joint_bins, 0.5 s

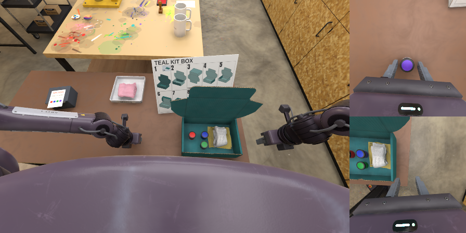R joints 88 98 -112 131 -64 -19 109, 307 -362 172, 14 0 -99, 16 -99 2, 42. L joints 70 58 -124 118 -32 -42 -49, 332 222 36, 26 0 -97, -1 -100 0, 54. Torso joints 829. Base. Camera 117 2 740, 45 2 -89, 5 -100 0

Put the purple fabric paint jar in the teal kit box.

128 128 128 128 128 128 128 97 124 124 127 122 133 129 125 32 128 128 128 128
